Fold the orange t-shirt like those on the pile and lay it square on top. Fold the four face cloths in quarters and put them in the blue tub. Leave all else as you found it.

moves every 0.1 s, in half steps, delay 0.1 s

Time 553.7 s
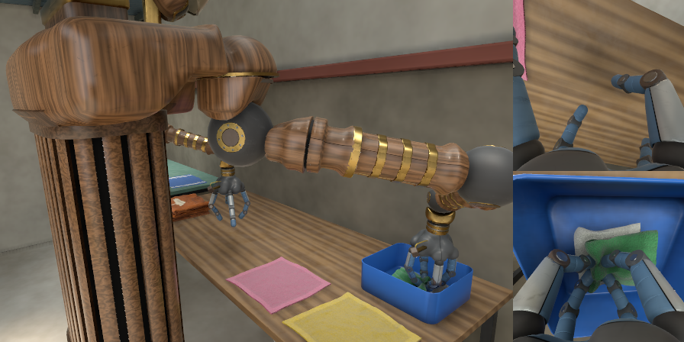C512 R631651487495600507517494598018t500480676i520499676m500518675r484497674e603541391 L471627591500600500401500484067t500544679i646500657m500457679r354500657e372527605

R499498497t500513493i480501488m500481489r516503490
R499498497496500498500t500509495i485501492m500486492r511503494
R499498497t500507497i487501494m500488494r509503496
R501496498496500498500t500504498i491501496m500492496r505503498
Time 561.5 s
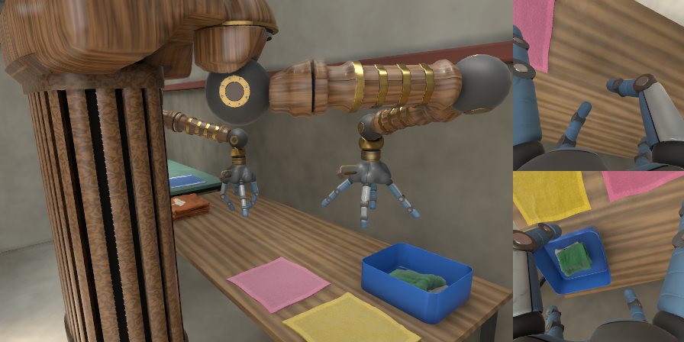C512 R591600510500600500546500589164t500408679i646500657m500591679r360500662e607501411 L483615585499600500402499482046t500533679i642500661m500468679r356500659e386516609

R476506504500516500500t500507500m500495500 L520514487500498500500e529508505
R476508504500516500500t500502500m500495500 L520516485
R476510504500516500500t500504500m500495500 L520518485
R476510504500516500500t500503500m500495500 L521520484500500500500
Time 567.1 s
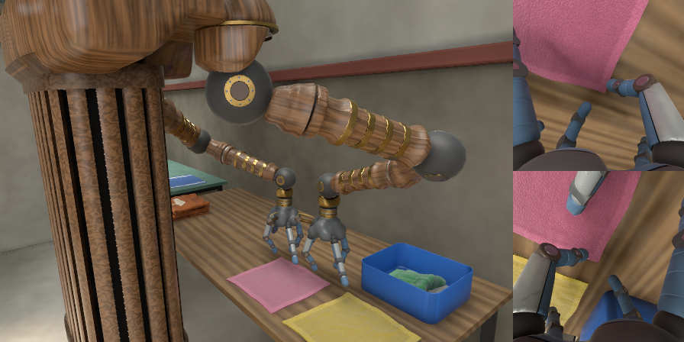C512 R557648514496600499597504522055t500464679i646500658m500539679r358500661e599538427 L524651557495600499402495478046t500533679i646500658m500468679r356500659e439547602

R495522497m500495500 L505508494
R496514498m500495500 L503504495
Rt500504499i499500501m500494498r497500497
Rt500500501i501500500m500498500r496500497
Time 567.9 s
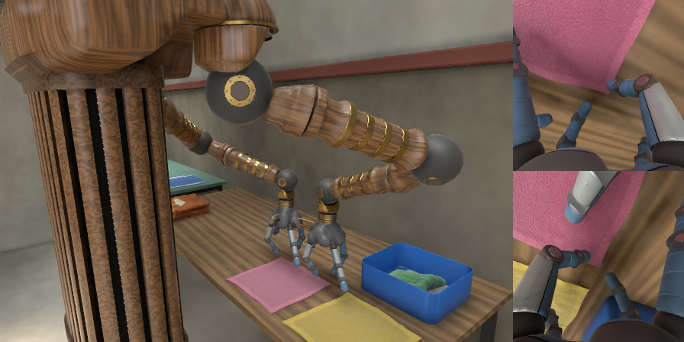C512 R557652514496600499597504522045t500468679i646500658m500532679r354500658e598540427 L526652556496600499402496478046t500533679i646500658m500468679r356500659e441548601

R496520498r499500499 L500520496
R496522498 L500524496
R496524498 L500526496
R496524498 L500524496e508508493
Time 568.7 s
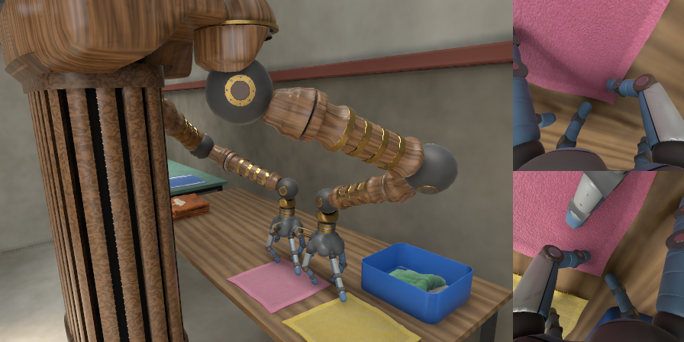C512 R556660513496600499597504522043t500468679i645500659m500531678r356500659e596545428 L526660555496600499402496479044t500532679i646500658m500468678r356500660e443552599

R492504498499500502500t500513494i495500504m500481491r505500504 L492506498499498502500t500486493i492500507m500520490r505500504
R494502499t500513494i493500506m500482491r508500506 L494504499t500487494i492500506m500518491r509500507
R495502497t500513494i494500504m500482490r506500505 L495502497t500488494i492500506m500517490r506500505
R493500496501500503500t500509496i495500503m500487494r504500503 L495500497t500492497i492500506m500511495r505500503
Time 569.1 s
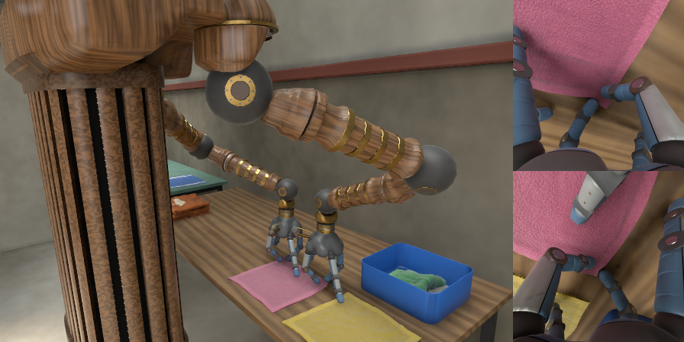C512 R555660513495600499597505522012t500481673i635500667m500513670r366500668e596546428 L525661554495600499403495478011t500518672i638500664m500488669r367500668e442553599

R492500498i496500503r502500501 L494500499499500502500i492500505r502500501
R494500499t500502500i492500505m500498501r504500502 L494500499t500497500i492500505r502500501
R495500497t500490508i514500488m500516512r485500488 L495500497t500495499i492500505m500505499r506500503
R495500497499500502500t500496507m500515512e502496505 L493500496501502503500t500492498i492500505m500508498r506500504
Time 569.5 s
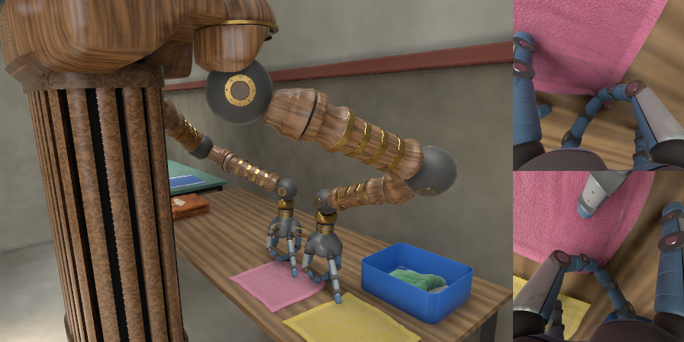C512 R554660513494600499597506522000t500486672i628500671m500506668r371500671e596546427 L524660554494600498403494478000t500512671i629500670m500495666r370500670e442553599

R495500497m500511509 L493502496t500491498i491500505m500509498r506500504
R495502497499500502500t500512499i505500497m500495499r497500497 L494502499499500502500t500490498i494500503m500511497r506500503
R495504497t500516495i497500503m500484492r505500504 L494502499t500493500i496500502m500508499r502500501
R494504499500500504500t500515495i492500506r508500507 L494502499501500503500t500494499i496500502m500506499
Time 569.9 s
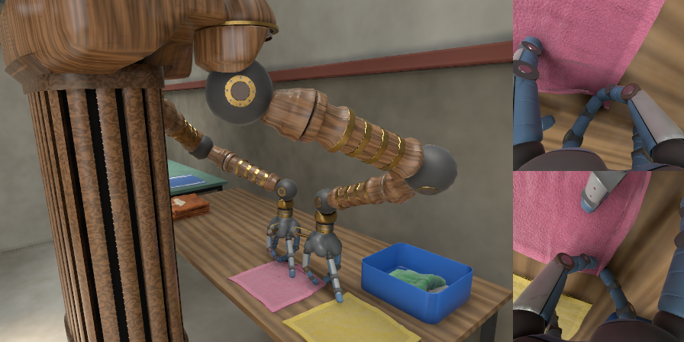C512 R553660513492600498597508522008t500487677i645500658m500515677r356500659e596546428 L523660554492600498403492478000t500509674i621500675m500496671r378500675e442553599

R495502497t500509496i492500506r508500506 L495502497500500504500t500495499i496500502m500504500r502500501
R495502497498500504500t500509495i492500506m500486492r508500506 L495502497500500504500t500496499m500503500r502500501
R495502497t500514491i492500505m500478485r508500506 L495504497500500504500m500504499
R496502498499500502500t500514490i492500505m500477484r508500505 L494504499m500505498r501500500
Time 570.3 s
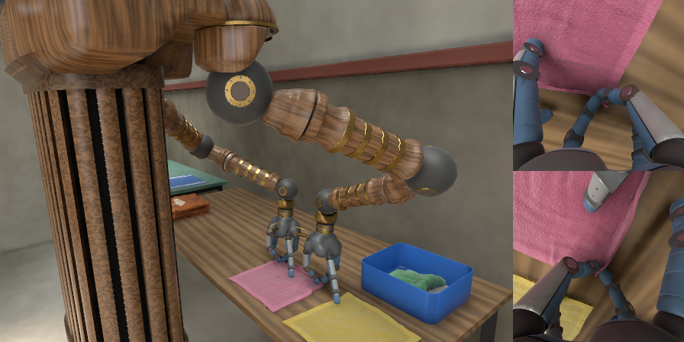C512 R552660513490599498597511522001t500493676i635500666m500514676r365500667e596546427 L522660554490599498403490478000t500509676i619500676m500494674r380500676e442552599

Rt500514490i492500505r508500505
Ri492500504 Lt500495497m500506497r501500500
R498500499i493500504r507500504 Lt500493496i499500500m500509495r502500500
Ri493500504r507500504 Lt500487492i500500499m500517489r501500500
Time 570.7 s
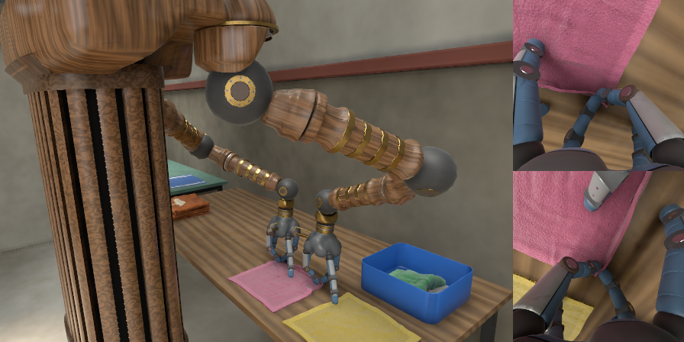C512 R551660512489599497597511522000t500493676i625500671m500513676r374500672e596546427 L522660554489599498403489478000t500509677i618500676m500494675r381500676e443552599

Lt500484490i499500500m500520486r501500500
Ri495500503r504500502 Li498500501m500520486r501500501
Ri494500503 Lr502500501
hold
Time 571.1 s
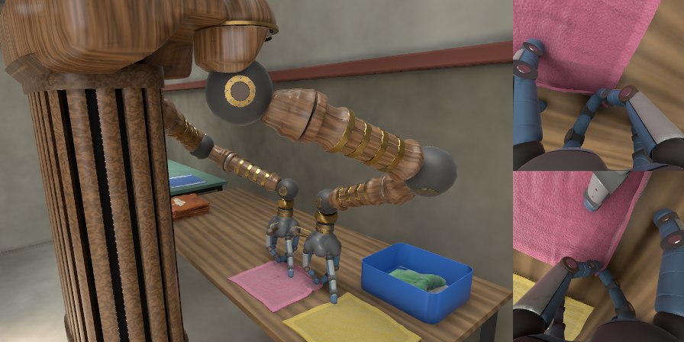C512 R551660512489599497597511522000t500493676i619500675m500513676r380500675e596546427 L521660554489599498403489478000t500508677i618500676m500495674r382500676e443552599

Rr502500501
hold
hold
Li498500501
hold
R497502501
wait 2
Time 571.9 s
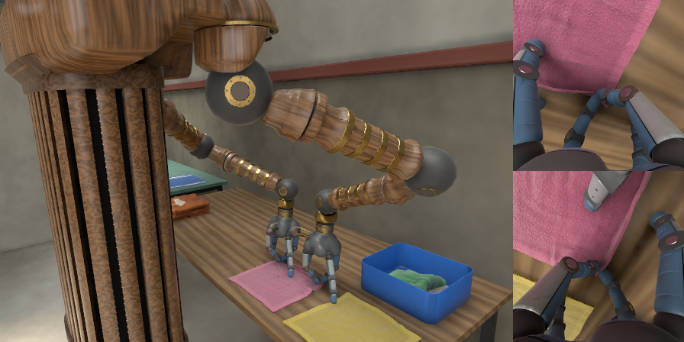C512 R551660513489599497597511522000t500493676i615500677m500513676r381500676e596546428 L521660554489599498403489478000t500508677i617500676m500495674r384500677e443552599

hold
R498494499 L496496498
R498484499 L496486498
R497478496 L495480496
R494474495r501500500 L495474496
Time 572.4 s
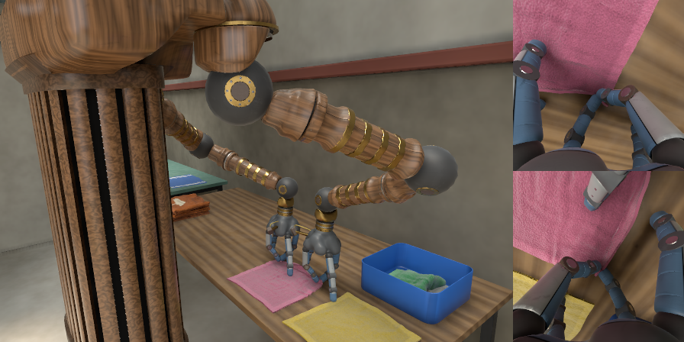C512 R551658513489599497597511522000t500493676i615500677m500513676r382500676e596546427 L521658554489599498403489478000t500508677i616500677m500495675r384500677e442552599

R492472494e509482495 L494470495e500482509
R490468493r501500500e509480495 L490468493e499480511
R487468489r502500500e508482493 L486468489e496482509
R484470488e506486492 L484470488
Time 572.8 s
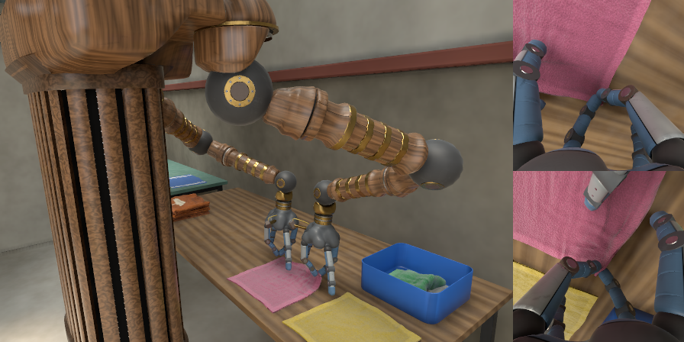C512 R549651511489599498597511522000t500493676i615500677m500513676r383500677e598542426 L519651552489599498403489478000t500508677i616500677m500495675r384500677e441548601

R488480492e504490497 L488480492t500502502i530500481m500495504r470500481
Re502496501 Lt500499502m500497504
L500502500499500502500m500498504r475500483
Lt500496501m500502502
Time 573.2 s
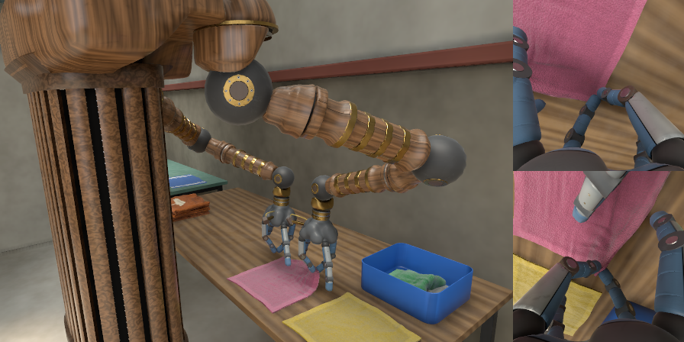C512 R548648510489599498597511522000t500493676i615500677m500513676r385500677e599540425 L518648551489599498403489478000t500510679i641500662m500492678r359500662e440546603

Lt500493496i500500499m500510495r499500499
Lt500484490i494500505m500522485r504500503
Lt500486492i492500506m500519488r509500507
Lt500490495i492500506m499513493
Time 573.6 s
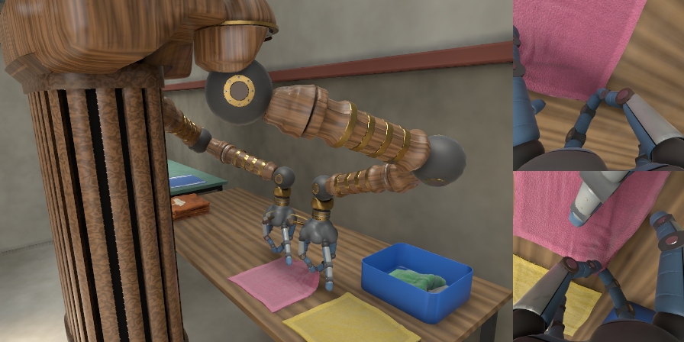C512 R548648510489599497597511522000t500493676i615500677m500513676r385500677e599540425 L518648551488599498403488478000t500507679i642500661m501494678r357500661e440546603

Lt500496498i492500506m499504498r508500506
Lt500497498i492500505r508500506
Lt500498498i493500505m500504497r508500505
Lr505500503
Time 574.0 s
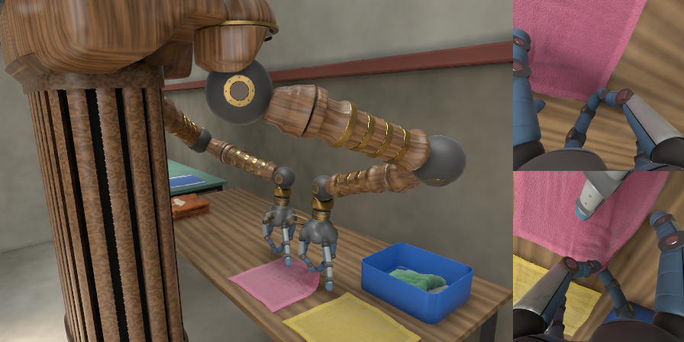C512 R548648510489599497597511522000t500493676i615500677m500513676r385500677e599540425 L518648551488599498403488478000t500508679i632500668m500493679r367500668e440546603

Li499500501r502500501
Lr499500499
Li502500499m500504498r498500499
Lt500497498
Lm500503498
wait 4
R500504500501500498500 L503502499t500498498i501500499m500503498r499500499
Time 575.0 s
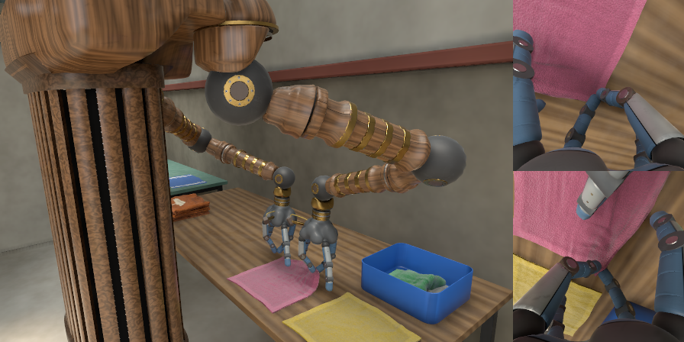C512 R548648510489599497597511522000t500493676i615500677m500513676r385500677e598540425 L518648551488599498403488478000t500508679i631500669m500492679r369500669e440546603

R500506500 L508502502501500498500t500501499i506500496m500500499r494500496
R500510500502500496500 L513504502t500509500i512500491m500491500r488500491
R502512501 L514504503501498498500t500506501i513500490m500493501r487500490
R502514501500500496500 L515506501t500509500m500489501
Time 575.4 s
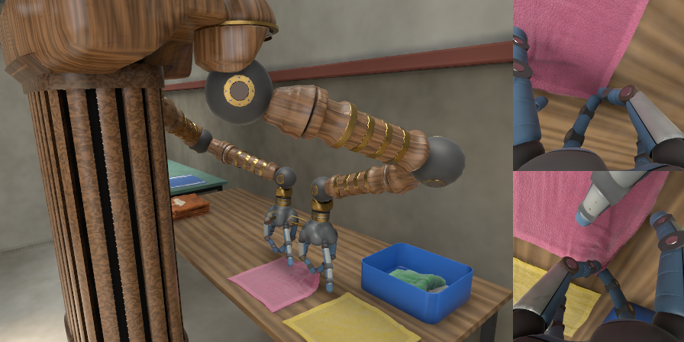C512 R548649511491600498597509522000t500493676i615500677m500513676r385500677e598541426 L520648552489599498403489478004t500513678i639500663m500489678r361500664e441547602

R502514501501500494500 L514508503500498496500t500504500m500494501
R502516501501500494500 L516510503t500508500m500491500r498500498
R502516501503500495500 L516508503502500496500t500503500m500496500
R504516502503500495500 L515510501502500496500t500507500m500492500
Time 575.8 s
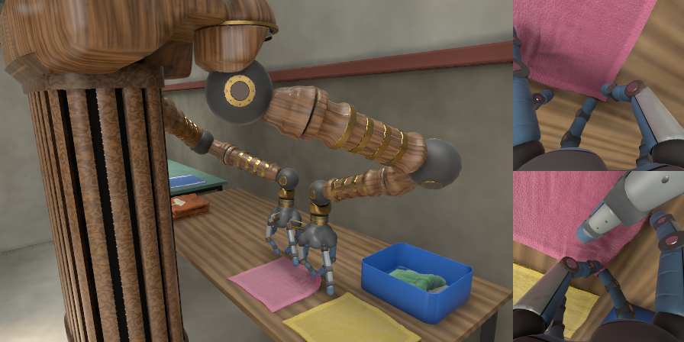C512 R549652511495600498597506522000t500493676i615500677m500513676r385500677e597542427 L524650552491600498403491477021t500521679i645500658m500480679r355500658e443548601

R504514502501500494500 L513512502500498496500t500503500m500496500
R502514501501500494500 L510514503500498496500t500507500m500493500
R500512500 L508514502502498496500t500503500m500497500
R500510500502500496500 L506514501502498496500t500505500m500494500
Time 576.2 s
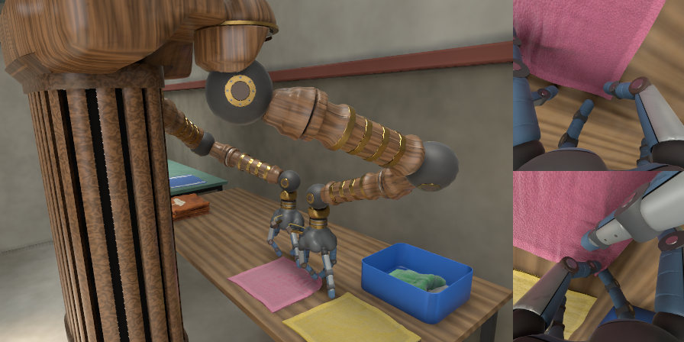C512 R550655512498600499598502522000t500493676i615500677m500513676r385500677e597544428 L527653553494600498403493476034t500527678i645500658m500474678r354500658e444549600

R502508501 L504514500m500497500
R500506500 L500514500t500506500m500494500
Re502494505 L499514497501500498500t500503500m500497500
L499516497t500505500m500494500
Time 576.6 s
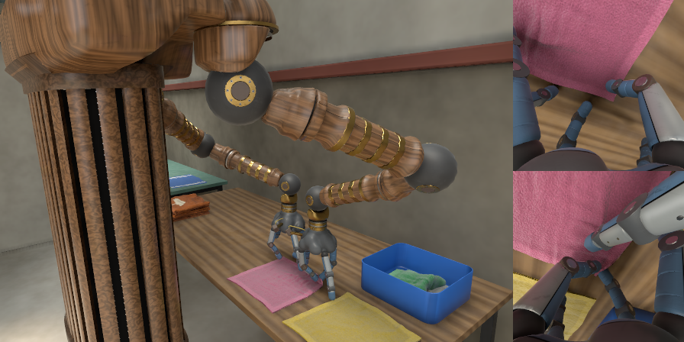C512 R550657512500600500598500522000t500493676i615500677m500513676r385500677e596545428 L528656554495600499403495475044t500532678i645500658m500469678r354500658e444551599

L498516499
L498514499e501502498
L498514499e503500499
L498512499
